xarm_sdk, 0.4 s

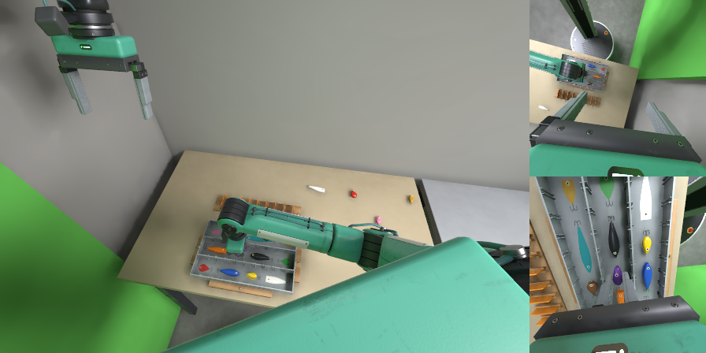R 451 -52 898, -2 0 -100, -91 42 1, 17. L 583 117 1379, -24 14 -96, 41 91 2, 110. Base. Head -19 50. Camera 129 -24 1648, 60 -21 -77, -32 -95 0
right.set_servo_cartesian([450.5, -52.3, 897.6, 179.3, -0.6, -114.6])
right.set_gripper_position(133)
left.set_servo_cartesian([583.4, 116.9, 1379.5, 178.5, -16.2, 156.3])
left.set_gripper_position(850)
base.move(0.0, 0.0, 0.0)
head.move(-18.9, 50.4)

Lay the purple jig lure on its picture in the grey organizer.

right.set_servo_cartesian([456.6, -41.1, 869.4, 179.8, -0.5, -117.6])
right.set_gripper_position(118)
left.set_servo_cartesian([583.0, 116.0, 1379.7, 178.5, -16.2, 156.3])
